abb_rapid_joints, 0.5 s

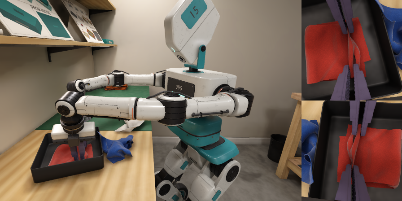R joints 91 26 -89 66 -73 77 -39, 584 -85 26, 2 38 -93, 98 -20 -6, 4. L joints 94 3 -95 37 -69 84 -69, 610 16 28, -4 -28 -96, -98 21 -2, 10. Torso joints 225. Base. Camera 631 612 443, -45 -84 -31, -88 47 2
T_ROB_R: MoveAbsJ [91.2,26.2,-89.0,66.2,-73.1,76.8,-39.4], vmax, fine, tool0;
T_ROB_R: g_MoveTo 4.1;
T_ROB_L: MoveAbsJ [94.2,3.1,-94.6,37.1,-69.2,83.7,-68.8], vmax, fine, tool0;
T_ROB_L: g_MoveTo 9.9;
Set_torso [224.8];
Set_base [0.0,0.0,0.0];

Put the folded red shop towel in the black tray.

T_ROB_R: MoveAbsJ [91.8,25.3,-88.5,64.3,-71.8,79.0,-39.6], vmax, fine, tool0;
T_ROB_R: g_MoveTo 0.0;
T_ROB_L: MoveAbsJ [94.1,-4.1,-94.2,22.2,-68.0,90.2,-74.9], vmax, fine, tool0;
T_ROB_L: g_MoveTo 4.9;
Set_base [0.1,0.0,0.0];
